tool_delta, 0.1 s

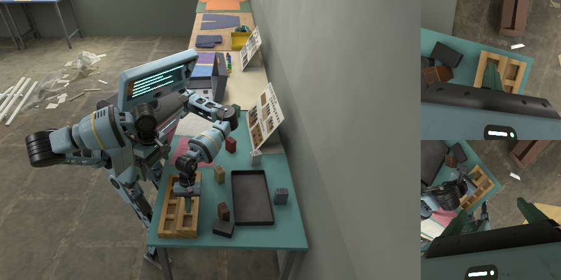R -207 712 708, 0 100 0, -52 0 -86, 110. L -112 1017 749, 0 92 -39, -100 0 1, 0. Base. Camera 1975, -1 64 77, 100 2 0

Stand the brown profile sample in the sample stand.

R500500500 L499497500500499499508 B500500500
